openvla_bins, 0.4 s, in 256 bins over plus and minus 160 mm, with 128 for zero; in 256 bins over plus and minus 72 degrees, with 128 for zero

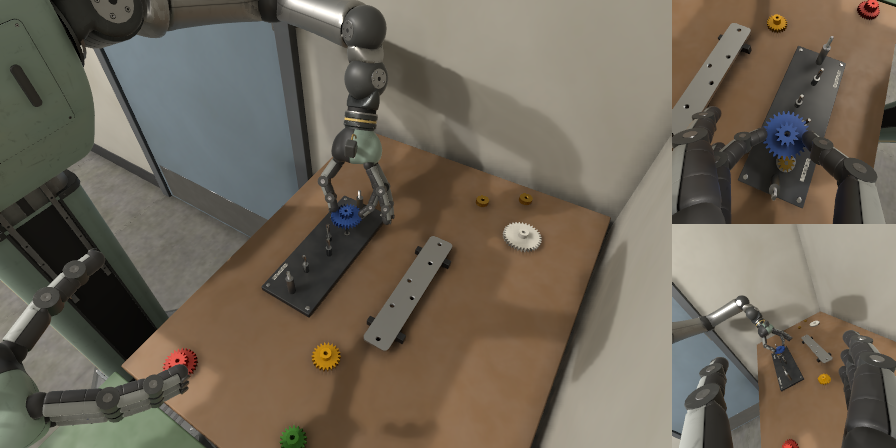R -198 94 412, 70 -44 56, 64 73 -24, 126, tips 0 -75 145, 23 74 147, 0 74 147, -23 74 147. L 25 -32 820, -12 96 25, -96 -18 21, 39, tips 0 30 145, 23 -77 146, 0 -27 147, -23 -77 145. Base. Camera 1527, -5 -66 -75

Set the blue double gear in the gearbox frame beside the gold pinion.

128 128 128 128 128 128 255 128 128 128 128 128 128 128 128 128 128 128 128 129 138 140 128 128 128 48 128 128 128 128 128 128 128 128 128 128 128 128 128 128 128
